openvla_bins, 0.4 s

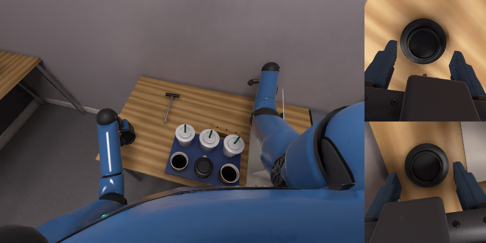R 482 -113 916, 30 57 76, -34 81 -47, 76. L -302 58 826, -5 32 95, 97 -21 12, 77. Base. Head -14 60. Camera 814, 0 -50 -87

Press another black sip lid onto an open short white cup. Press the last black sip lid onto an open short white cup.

131 130 131 128 128 129 205 128 128 128 128 128 128 208 128 128 128 128 128
